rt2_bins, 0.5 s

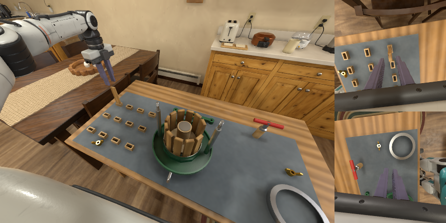R 380 -330 313, 0 0 -100, -93 36 0, 12. L 585 482 185, 0 0 -100, 99 -11 0, 32. Base. Head 17 46. Camera 147 24 520, 67 21 -72, 29 -96 0

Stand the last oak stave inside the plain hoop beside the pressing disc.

0 128 128 128 128 128 128 232 129 128 88 128 128 128 191 128 128 128 128 128
